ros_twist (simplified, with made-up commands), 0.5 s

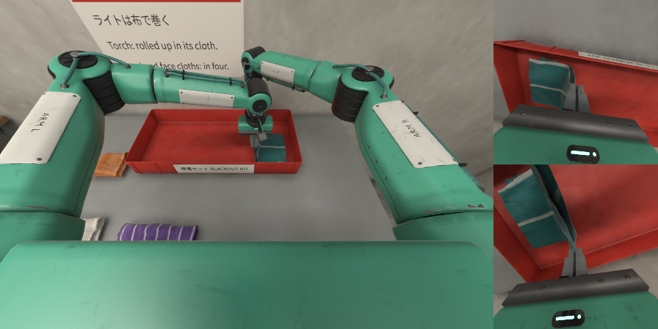R 758 -26 150, -2 0 -100, 21 98 0, 3. L 558 -28 151, 7 0 -100, 1 100 0, 3. Base. Head 0 55. Camera 129 0 625, 57 0 -82, 0 -100 0

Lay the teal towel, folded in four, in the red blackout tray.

right_twist: {linear: {x: -0.001, y: 0.011, z: -0.012}, angular: {x: 0.00, y: 0.00, z: 0.00}}
right_gripper: {position: 0.003}
left_twist: {linear: {x: 0.000, y: 0.013, z: -0.012}, angular: {x: 0.00, y: 0.00, z: 0.00}}
left_gripper: {position: 0.003}
cmd_vel: {linear: {x: 0.000, y: 0.000}, angular: {z: 0.000}}
head: {pan: 0.00, tilt: 0.00}
